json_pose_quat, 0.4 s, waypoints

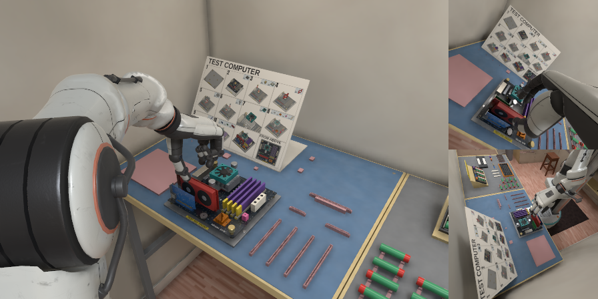R 486 501 151, 4 -2 -100, 97 24 3, 52, tips 21 30 176, 34 103 178, 9 104 178, -14 56 93, -31 56 84. Base. Camera 136 -100 667, 49 67 -56, 79 -61 -4
{"arm": {"position": [0.486, 0.501, 0.151], "rotation": [0.021, 0.615, 0.788, 0.005], "gripper": 0.052, "thumb": [0.021, 0.030, 0.176], "index": [0.034, 0.103, 0.178], "middle": [0.009, 0.104, 0.178], "ring": [-0.014, 0.056, 0.093], "little": [-0.031, 0.056, 0.084]}, "base": [0.000, 0.000, 0.000]}

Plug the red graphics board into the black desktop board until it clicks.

{"arm": {"position": [0.505, 0.428, 0.183], "rotation": [0.010, 0.619, 0.786, 0.003], "gripper": 0.099, "thumb": [0.021, 0.007, 0.176], "index": [0.034, 0.126, 0.178], "middle": [0.009, 0.126, 0.178], "little": [-0.030, 0.055, 0.085]}}
